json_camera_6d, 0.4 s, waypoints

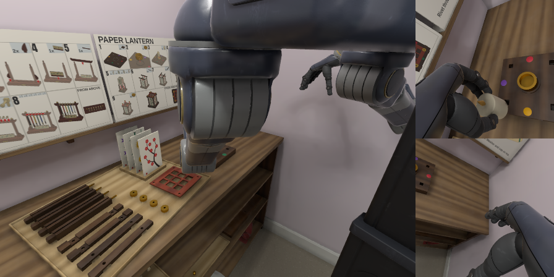R 435 -198 830, -3 91 41, -54 -36 76, 96, tips 15 -12 123, 21 106 124, 4 106 125, -13 107 122, -28 104 102. L -54 -62 892, -2 92 40, -1 40 -92, 31, tips 16 -23 124, 24 -68 125, 6 -69 125, -10 -42 56, -22 -42 51. Base. Camera 498, 3 -91 -41
{"right": {"position": [0.435, -0.198, 0.830], "rotation": [-0.841, 0.201, -0.503, -0.541, -0.361, 0.760], "gripper": 0.096, "thumb": [0.015, -0.012, 0.123], "index": [0.021, 0.106, 0.124], "middle": [0.004, 0.106, 0.125], "ring": [-0.013, 0.107, 0.122], "little": [-0.028, 0.104, 0.102]}, "left": {"position": [-0.054, -0.062, 0.892], "rotation": [1.000, 0.025, 0.002, -0.008, 0.402, -0.915], "gripper": 0.031, "thumb": [0.016, -0.023, 0.124], "index": [0.024, -0.068, 0.125], "middle": [0.006, -0.069, 0.125], "ring": [-0.010, -0.042, 0.056], "little": [-0.022, -0.042, 0.051]}, "base": [0.000, 0.000, 0.000]}

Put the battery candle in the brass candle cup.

{"right": {"position": [0.435, -0.198, 0.829], "rotation": [-0.841, 0.202, -0.503, -0.541, -0.362, 0.759], "gripper": 0.096, "thumb": [0.015, -0.012, 0.123], "index": [0.021, 0.106, 0.124], "middle": [0.004, 0.106, 0.125], "ring": [-0.013, 0.107, 0.122], "little": [-0.028, 0.104, 0.102]}, "left": {"position": [0.007, -0.035, 0.962], "rotation": [0.973, 0.120, -0.196, -0.228, 0.397, -0.889], "gripper": 0.016, "thumb": [0.016, -0.039, 0.120], "index": [0.023, -0.060, 0.123], "middle": [0.006, -0.061, 0.123], "ring": [-0.011, -0.042, 0.056], "little": [-0.022, -0.042, 0.051]}, "base": [0.000, 0.000, 0.000]}
